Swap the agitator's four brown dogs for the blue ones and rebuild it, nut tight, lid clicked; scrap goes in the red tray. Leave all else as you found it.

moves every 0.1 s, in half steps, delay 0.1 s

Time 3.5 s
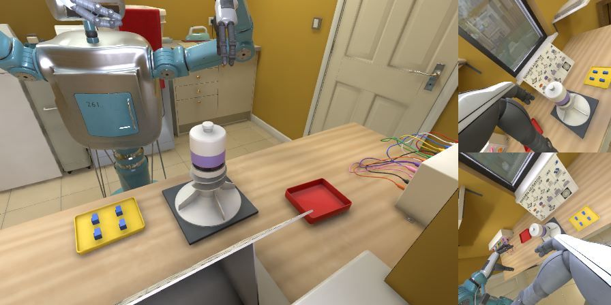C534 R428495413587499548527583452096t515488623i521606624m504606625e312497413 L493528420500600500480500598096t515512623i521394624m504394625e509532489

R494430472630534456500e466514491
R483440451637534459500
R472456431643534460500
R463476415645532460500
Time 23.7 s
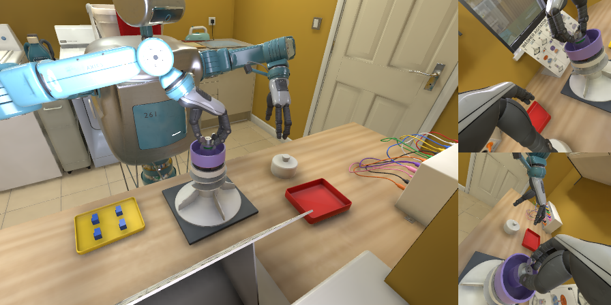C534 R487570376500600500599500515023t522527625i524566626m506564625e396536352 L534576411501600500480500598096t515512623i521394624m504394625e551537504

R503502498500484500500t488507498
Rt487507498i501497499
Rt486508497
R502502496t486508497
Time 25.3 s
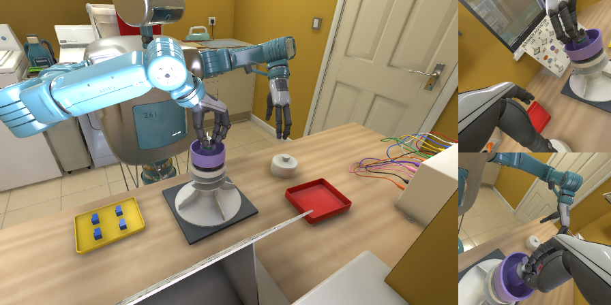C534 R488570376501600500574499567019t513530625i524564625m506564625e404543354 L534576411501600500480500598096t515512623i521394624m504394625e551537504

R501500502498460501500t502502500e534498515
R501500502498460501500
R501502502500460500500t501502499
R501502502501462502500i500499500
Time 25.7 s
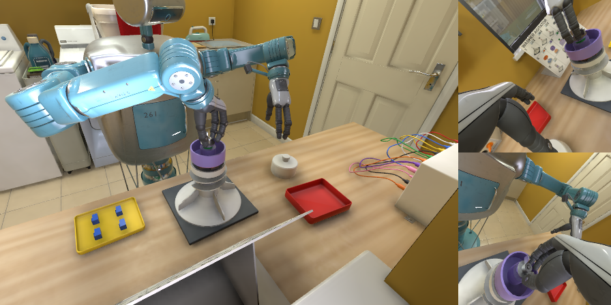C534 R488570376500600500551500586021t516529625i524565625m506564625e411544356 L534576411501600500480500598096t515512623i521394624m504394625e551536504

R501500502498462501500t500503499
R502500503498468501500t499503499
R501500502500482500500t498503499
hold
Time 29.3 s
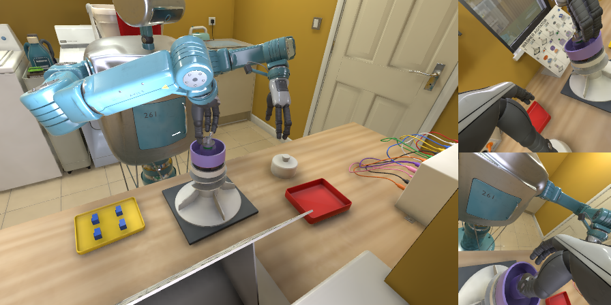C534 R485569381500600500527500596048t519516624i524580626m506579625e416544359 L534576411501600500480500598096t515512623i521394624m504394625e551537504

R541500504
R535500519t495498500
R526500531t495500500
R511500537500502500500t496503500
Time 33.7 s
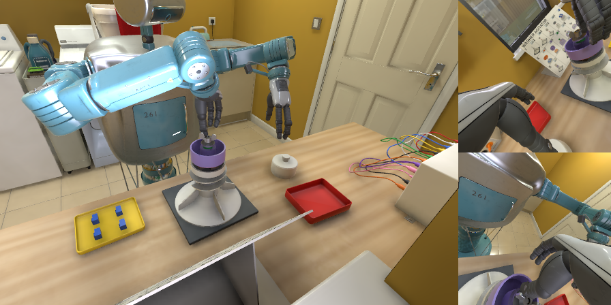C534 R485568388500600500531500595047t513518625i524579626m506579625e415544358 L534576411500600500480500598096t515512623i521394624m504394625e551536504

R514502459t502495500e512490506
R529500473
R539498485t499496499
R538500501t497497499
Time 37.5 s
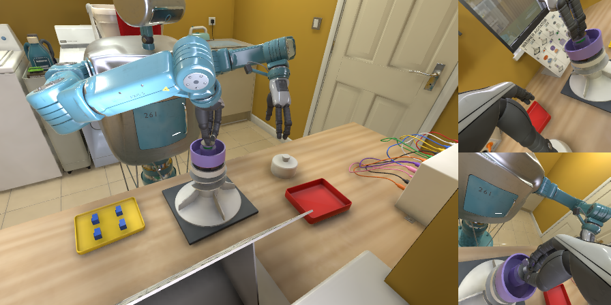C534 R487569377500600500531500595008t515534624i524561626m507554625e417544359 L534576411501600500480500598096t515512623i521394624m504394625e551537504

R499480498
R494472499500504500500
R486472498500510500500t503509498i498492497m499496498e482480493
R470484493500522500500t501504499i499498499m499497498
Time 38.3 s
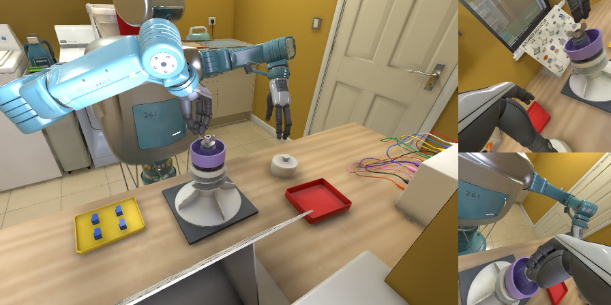C534 R478563375500600499553501585000t516543622i523555624m506551623e402541353 L534576411500600500480500598096t515512623i521394624m504394625e551537504

R425502487503558500500e382498487
R432518486501558502500t499498502i501499501e389498496
R440536488500558500500t500503500i500495500m500499500e395506504
R453552491500552500500t500503499i500498499m500498499
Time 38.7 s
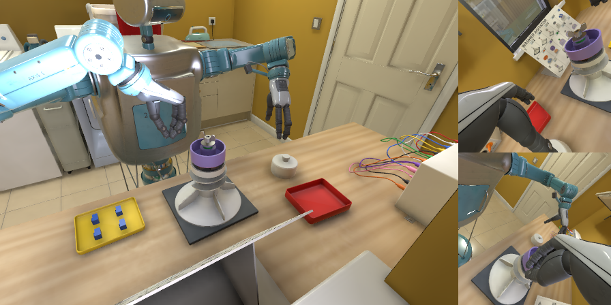C534 R462565372500600500584500554000t515540624i524555625m507551626e377542350 L534576411500600500480500598096t515512623i521394624m504394625e551537504

R475538497501530502500t500508498i499497499m499496498
Rt500510496i499497498m499495497
Rt500503499i500499500m499498499
Ri500499500m500498499
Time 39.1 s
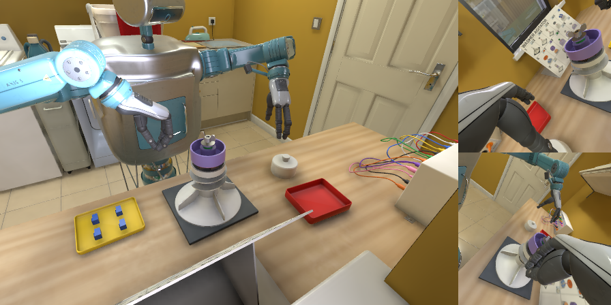C534 R455572371500600500595500532000t516543624i524553625m506550625e366544351 L534576411500600500480500598096t515512623i521394624m504394625e551537504

hold
R500496500t500501500i499500500m500499500
R500488500t500495500i500506500m500506500
R501476502t499486501i501513501m500515501
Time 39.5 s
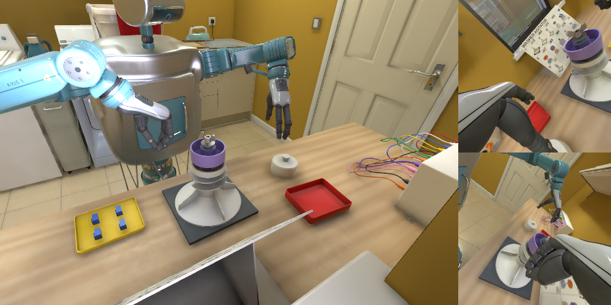C534 R455572371500600500594500533000t516542624i524553625m506550625e366544351 L534576411501600500480500598096t515512623i521394624m504394625e551537504

R506460501500498500500t499482500i500516500m500517500
R517454502500494500500t500497500i500501500m500503500
R538464504500484500500t500498500i500501500m500502500
R556476505500476500500
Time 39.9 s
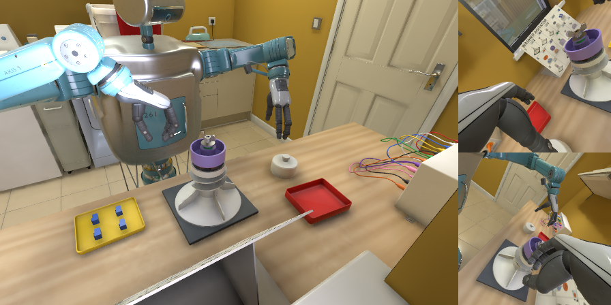C534 R457564371500600500594500535022t515528624i524566625m506565626e370541351 L534576411501600500480500598096t515512623i521394624m504394625e551537504

R573490507500470500500t500498500m500502500
R582498508499466498500
R583500510499464498500e600494512
R580500510500466500500e593492520
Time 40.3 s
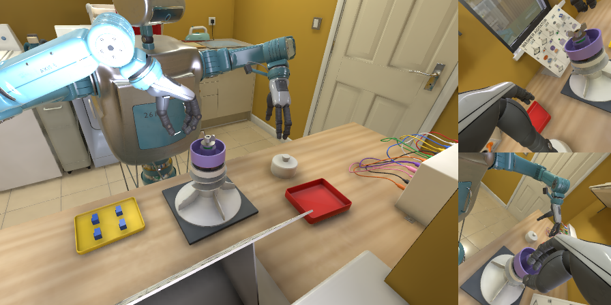C534 R472561372500600500584500554020t515530624i524564626m506564626e388540350 L534576411501600500480500598096t515512623i521394624m504394625e551537504

R569500508500470500500
R555502506499478498500
R538502504499486498500
R521500501500492500500t500496500i500504500m500504500
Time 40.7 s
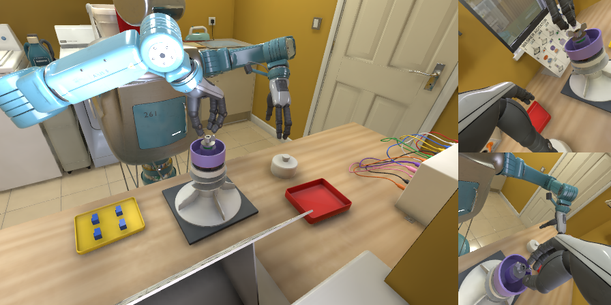C534 R487561374500600500570500571020t515529624i524564626m506564626e406539355 L534576411501600500480500598096t515512623i521394624m504394625e551536504

R508500501500496500500t500494500i500506500m500506500
hold
hold
hold
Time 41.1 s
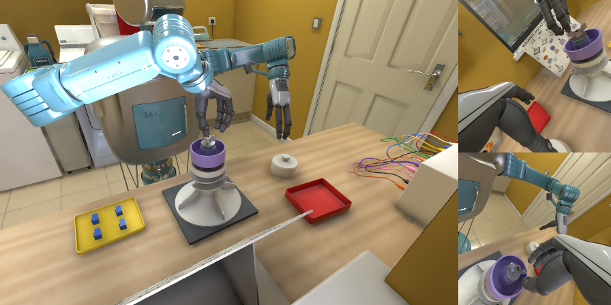C534 R490561375500600500567500574030t515524624i524569626m506569626e410539357 L534576411501600500480500598096t515512623i521394624m504394625e551536504

hold
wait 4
R498500504500494500500t500496500i499503500m500504500
R496502511500486500500t500491500i499509500m500509500
R492504519500476500500
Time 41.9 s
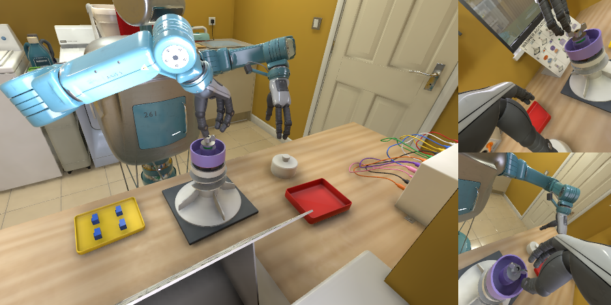C534 R489561375500600500566500575033t515523624i524571626m506571626e410539357 L534576411501600500480500598096t515512623i521394624m504394625e551536504

R490506523500470500500
R493514520500476500500
R495524514500486500500
R496528505500494500500
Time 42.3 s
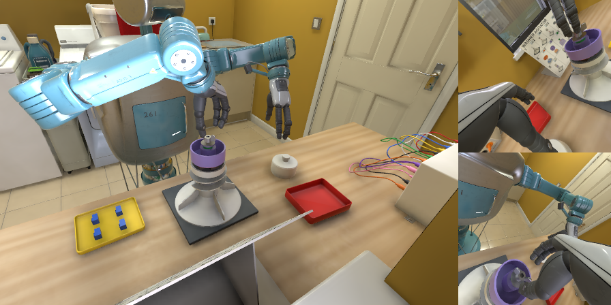C534 R488563379500600500552500586049t515515624i523579626m506579626e413541357 L534576411501600500480500598096t515512623i521394624m504394625e551536504

R502524499
R517514499
R534506502
R539500508
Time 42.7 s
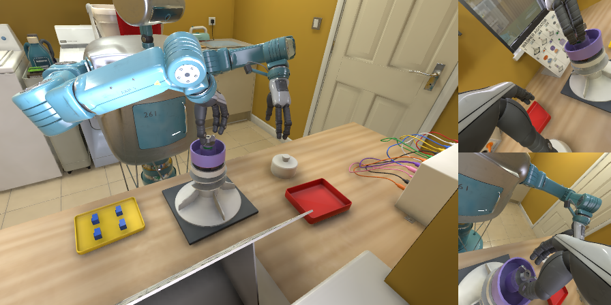C534 R489568380500600500549500587049t515515624i523579626m506579626e414543357 L534576411501600500480500598096t515512623i521394624m504394625e551536504

R534500515e529488518
R522500526
R512500536
R496498538
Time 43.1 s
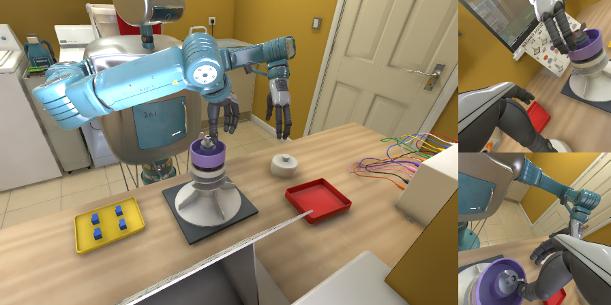C534 R495568383500600500549500587052t515512624i523579626m506579626e420542361 L534576411501600500480500598096t515512623i521394624m504394625e551536504

R484498535t500503500
R471500527t501504500
R462500516t502504500
R461500502t504504500
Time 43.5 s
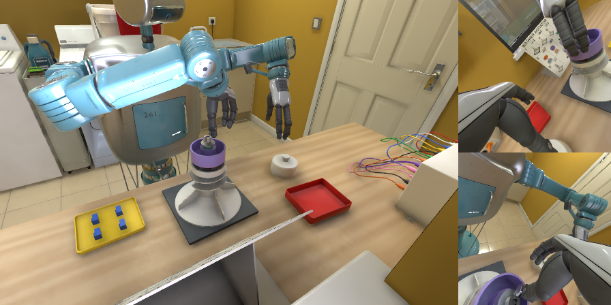C534 R493568390500600499549500587051t512513624i523579626m506579626e417542360 L534576411500600500480500598096t515512623i521394624m504394625e551536504

R463500488
R472502473
R482502463t503497501e480498490
R498500461
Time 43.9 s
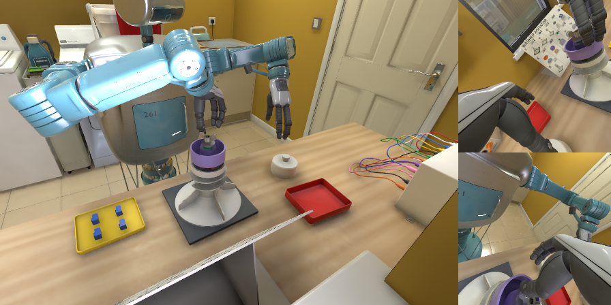C534 R485568388500600500549500587045t515519624i523579626m506579626e411544356 L534576411500600500480500598096t515512623i521394624m504394625e551536504

R512498463t501495501
R524500472t499495500
R532500483t498498500
R536500498
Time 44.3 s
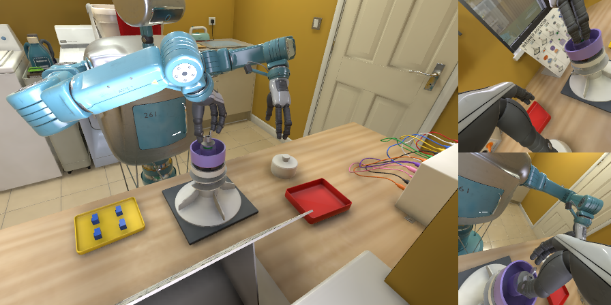C534 R487568380500600500549500587050t517515625i523579626m506579626e412543357 L534576411501600500480500598096t515512623i521394624m504394625e551537504

R533500507
R520500507
R508500504
hold
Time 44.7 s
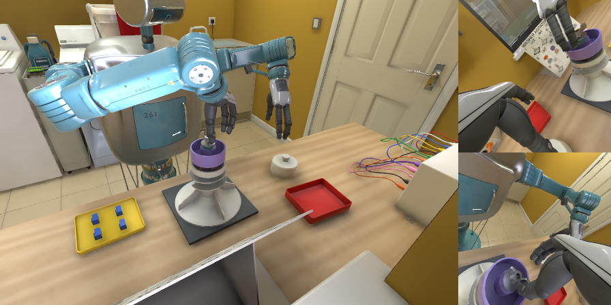C534 R493568381500600500549500587050t516514625i523579626m506579626e418542360 L534576411501600500480500598096t515512623i521394624m504394625e551537504

hold
R470502487t499503500i500497500m500497500
R446502476t500504499i500498499m500498499
R457502480t500508499i500496500m500496499e461502479
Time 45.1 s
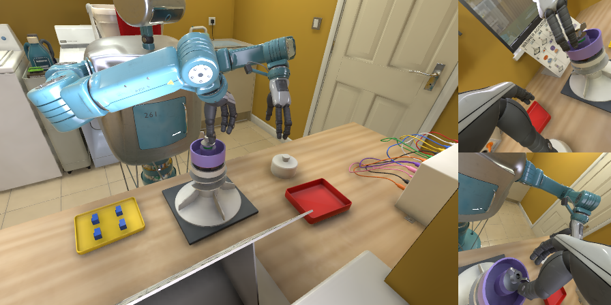C534 R492568380500600500549500587050t516514625i523579626m506578626e416543359 L534576411500600500480500598096t515512623i521394624m504394625e551537504

Rt500504500i500496500m500495500
Rt500504500i501496500
Rt500503500i500495500m500496500
Rt500504500i500495500m500495500
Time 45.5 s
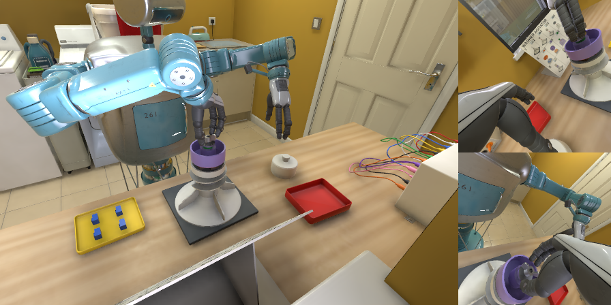C534 R486568378500600500549500587039t516520625i523574625m506573625e411543356 L534576411500600500480500598096t515512623i521394624m504394625e551537504

Rt499504500i500495500m500495500
Rt499504500i500495500m500495500
Rt500504500i500495500m500495500
Rt500504500i500495500m500495500
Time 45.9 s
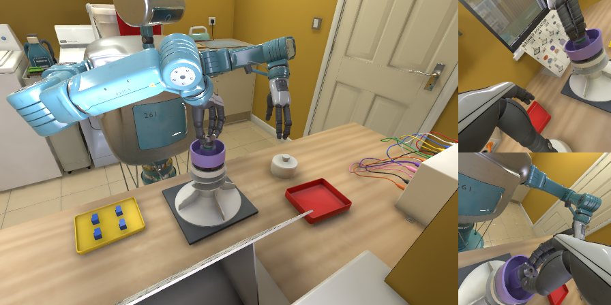C534 R486568378500600500549500587028t515525624i524568625m506568625e411543356 L534576411501600500480500598096t515512623i521394624m504394625e551537504

Rt500505500i500495500m500495500
Rt500505500i500495500m500495500
Rt500505500i500495500m500495500
Rt500505500i500494500m500495500
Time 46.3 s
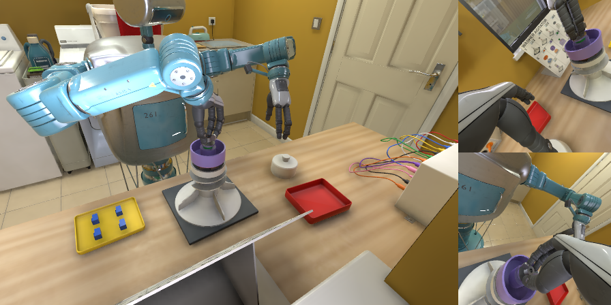C534 R486568378500600500549500587017t515530625i524562626m506562625e411543356 L534576411501600500480500598096t515512623i521394624m504394625e551537504

Rt500505500i500494500m500495500
Rt500500499i500499500m500497500
Rt501506498i499497499m500498499
Rt501512496i499495497m500496497
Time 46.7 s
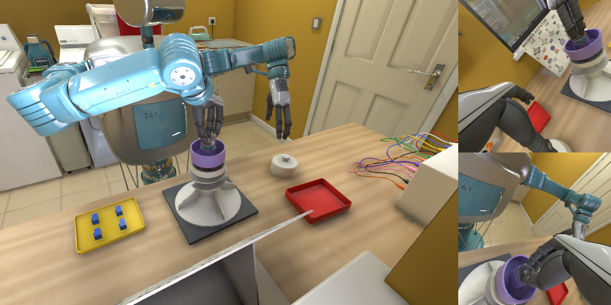C534 R486568378500600500549500587012t515531625i524558626m506558626e411543356 L534576411501600500480500598096t515512623i521394624m504394625e551537504

Rt501516495i499493497m500495496
Rt501514496
Rm499494498
hold
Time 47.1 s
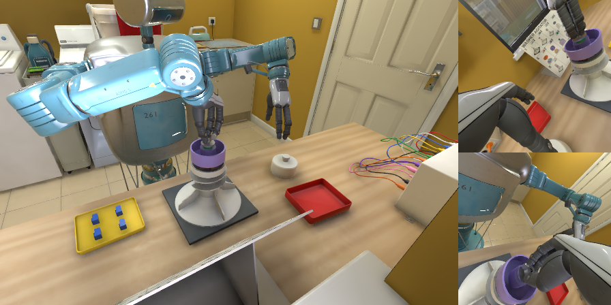C534 R486568378500600500549500587010t515533624i524558625m507558625e411543356 L534576411501600500480500598096t515512623i521394624m504394625e551537504

Rt502513496
R500498500
R500490500
R498482501
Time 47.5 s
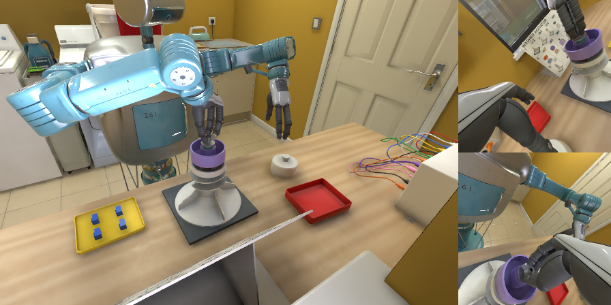C534 R486568378500600500549500587010t515533624i524558625m506557625e411543356 L534576411501600500480500598096t515512623i521394624m504394625e551537504

R496476501500502500500
R490476497500506500500
R474482492500518500500
R454492489500530500500
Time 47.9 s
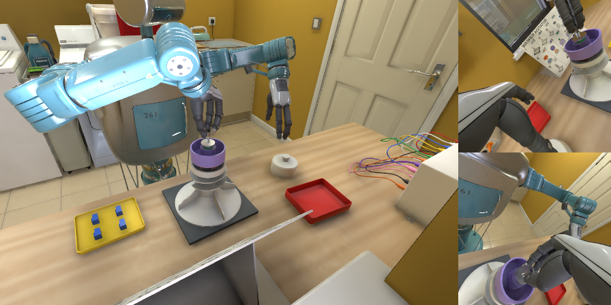C534 R485564378500600500551500586010t515533624i524558625m506557625e410541356 L534576411501600500480500598096t515512623i521394624m504394625e551537504

R438498487500540500500
R426500486500548500500e392496477
R424500485502550499500
R424504485502552499500
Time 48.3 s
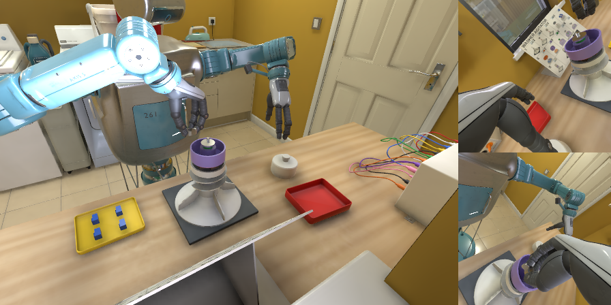C534 R473563375500600499573501568010t515533624i524558625m506557625e392541351 L534576411500600500480500598096t515512623i521394624m504394625e551537504

R429522486501552502500
R439540486501552502500
R452560489501550502500
R462572493501546502500
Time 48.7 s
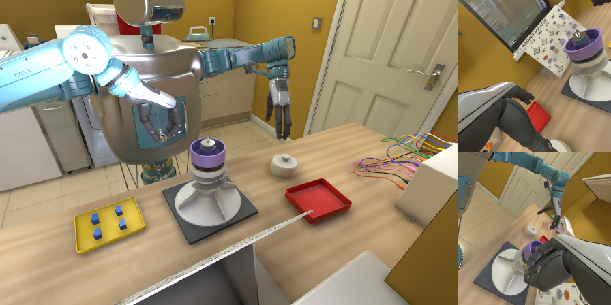C534 R458567372500600500594500535010t515533624i524558625m506557625e370543350 L534576411500600500480500598096t515512623i521394624m504394625e551536504

R474584495500542500500
R479588496500540500500e459526509
R479590496500538500500e464522509
R482590496500538500500
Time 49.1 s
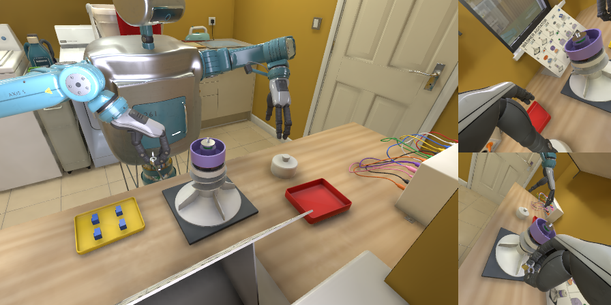C534 R451587370500600500600500500010t515533624i524558625m506557625e356549353 L534576411500600500480500598096t515512623i521394624m504394625e551537504

R482590496500538500500
R482592496500536500500
R486590495500530500500
R490588497500522500500
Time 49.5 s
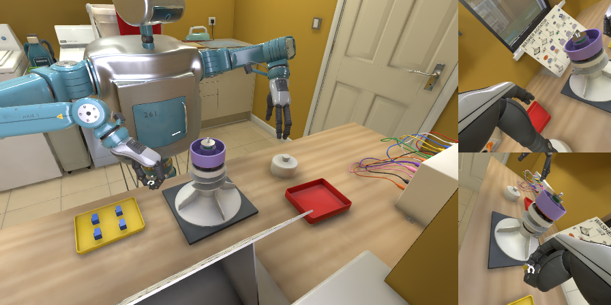C534 R447604370500600500597500476010t515533624i524558625m506557625e353556354 L534576411500600500480500598096t515512623i521394624m504394625e551536504

R494578499
R499564498497504500500
R500544500
R500526500t502510497i498494498m500495497
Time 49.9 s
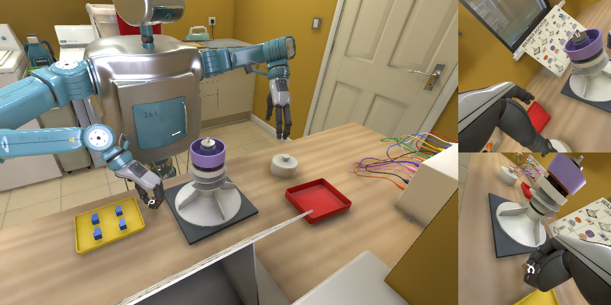C534 R446621369500600500594500466010t515533624i524558625m506557625e353564355 L534576411501600500480500598096t515512623i521394624m504394625e551536504

Rt501503499i499498499m500498499
R500502500t500499500i500501500m500501500
Rt500499500m500502500
Rt500499500i500502500m500502500
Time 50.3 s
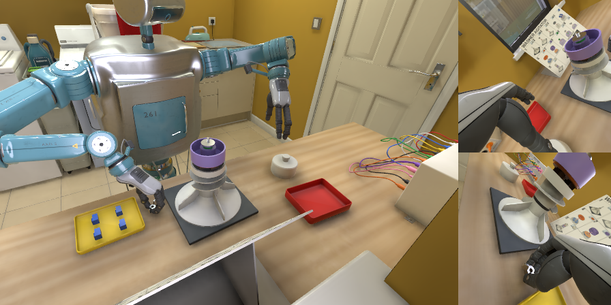C534 R446624369500600500594500466012t515532624i524559625m506558625e354566355 L534576411501600500480500598096t515512623i521394624m504394625e551536504

Rt500498500i500503500m500503500
Rt500494500i500507500m500507500
Rt500490500i500510500m500511500
Rt500492500m500509500
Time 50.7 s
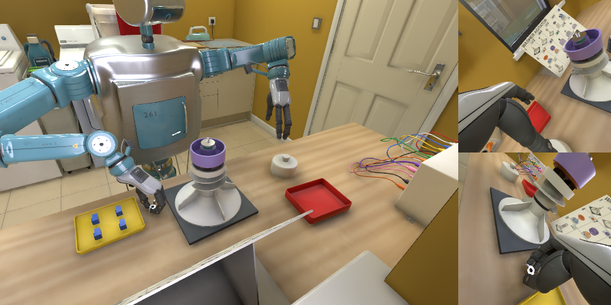C534 R446624369500600500594500466018t515529624i524562625m506562625e354566355 L534576411501600500480500598096t515512623i521394624m504394625e551536504

Rt500497500
hold
hold
L499500498
L491494494
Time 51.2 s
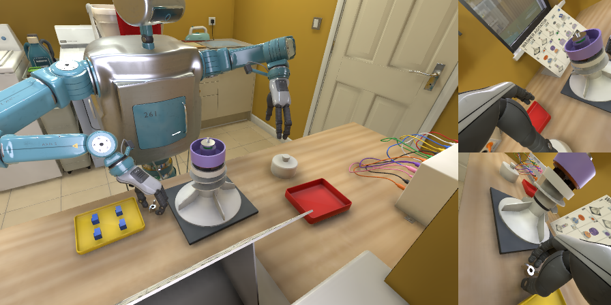C534 R446624369500600499594500466033t515523624i524571625m506570625e354566355 L534576411501600500480500598096t515512623i521394624m504394625e551536504

L479486486
L461474472
L444464460
L428458452
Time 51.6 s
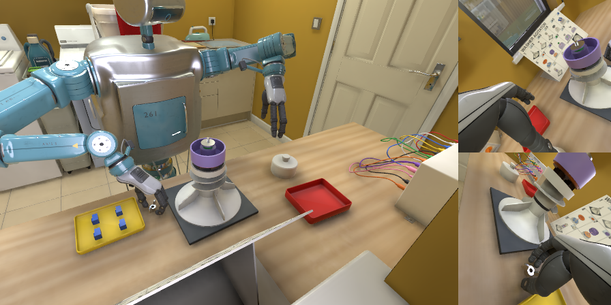C534 R446624369500600499594500466033t515523624i524571625m506570625e354566355 L528572407501600500480500598096t515512623i521394624m504394625e551534499

L419458446e478452419
L412466441e470450415
L410478438500502500500e466460413
R500492500 L409490436498504501500e459468410
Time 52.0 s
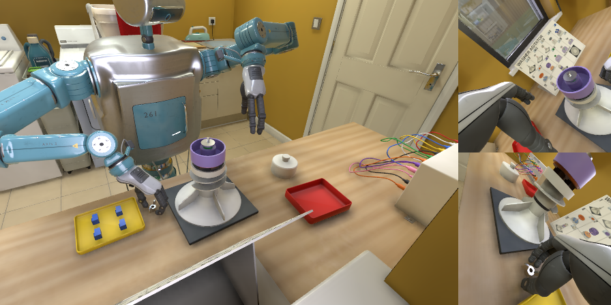C534 R446624369500600499594500466033t515523624i524571625m506570625e354566355 L510564395501600500480500598096t515512623i521394624m504394625e546524482

R500480500 L410496438498504501500
R499466496 L415500444
R497458490e493472498 L425504451498502501500
R497462490 L448504464498502501500
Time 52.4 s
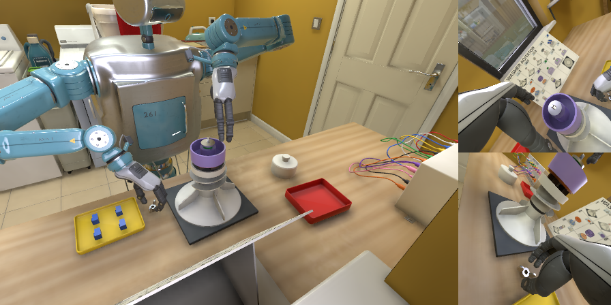C534 R445618368500600499594500466033t515523624i524571625m506570625e353562355 L490563381500600500483500598096t515512623i521394624m504394625e534518460

R497474492 L469502479
R498488497 L486500491500502500500
R499496498
hold
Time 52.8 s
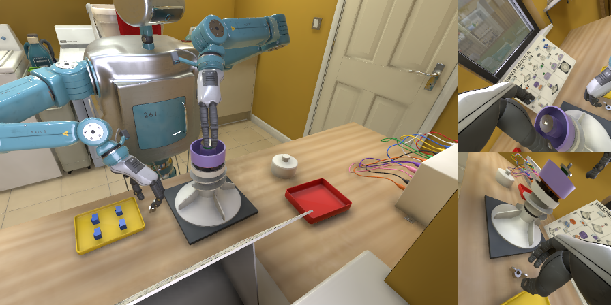C534 R445615367500600500594500466033t515523624i524571625m506570625e352560355 L485564378500600500484500599096t515512623i521394624m504394625e532518456

hold
hold
R496490495500502500500t500497500i500503500m500503500 L502510499
R494476489500506500500t500493500i500507500m500507500 L500520497
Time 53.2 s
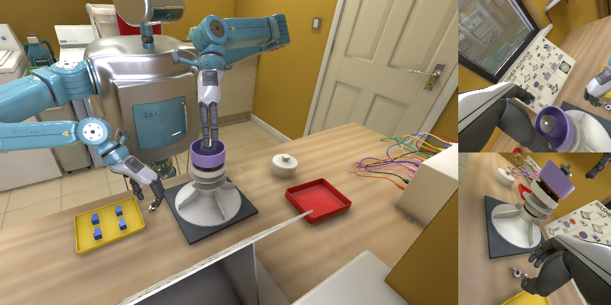C534 R445614367500600500594500466033t515523624i524571625m506571625e352560355 L485564378500600500484500599096t515512623i521394624m504394625e532518456

R488452481500510500500 L499532498e502508496
R482432473500514500500 L499542498e505512496
R477416467500518500500 L499548498e506516495
R477406463500522500500 L499548498
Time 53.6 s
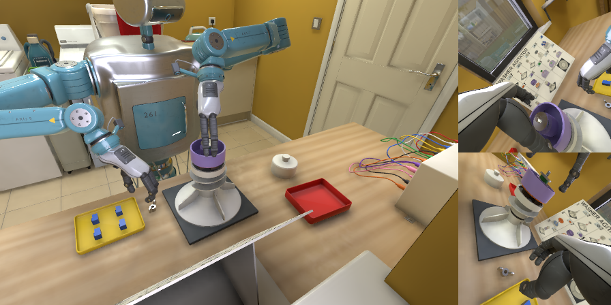C534 R442603363500600499591500458046t515517624i524577625m506577625e349556356 L485571377500600500484500599096t515512623i521394624m504394625e532520455

R475402461500522500500 L500538500
R475404464501520502500 L498526501t500493502i500502501m500503500
R479410466501518502500 L500512500t500490501i500505501m500505500
R480422470500518500500
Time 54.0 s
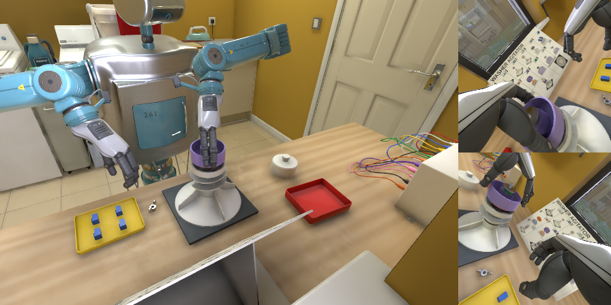C534 R436580353500600500582500443046t515516624i524578625m506577625e345547358 L485579377500600500484500599096t515508624i521397625m504396625e533524453

R486446478500512500500 Lt500499500i500506500m500505500
R492468486500508500500 Lt500502500i500505500m500505500
R497484492 Li500505500m500505500
Li500506500m500505500
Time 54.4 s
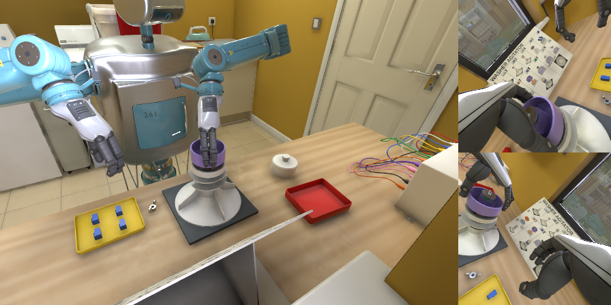C534 R434571350500600500578500437046t515516624i524578625m506577625e345545358 L485579377500600500484500599091t515508624i521403625m504401625e533524453

Li500501500m500505500
Lm500505500
Lm500505500
Lt500493502i500504501m500501500
Lt500488502i500508501m500502500
Lt500483503i500511501m500504500
hold
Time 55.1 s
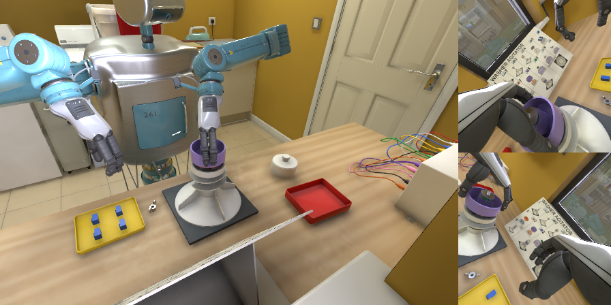C534 R434571350500600500578500437046t515516624i524578625m506577625e345545358 L485579377500600500484500599086t515506624i521405625m504405625e533524453

Lm500506500
hold
L500492500
L500482500
L500466500
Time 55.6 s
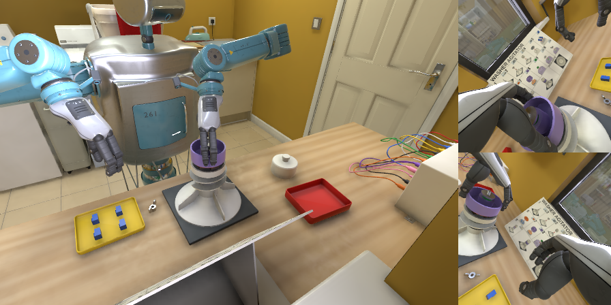C534 R434571350500600500578500437046t515516624i524578625m506577625e345545358 L485578377500600500484500599085t515505625i522406625m504405625e533523454

L500454500
L500444500
L503442500
L505446504e495476514
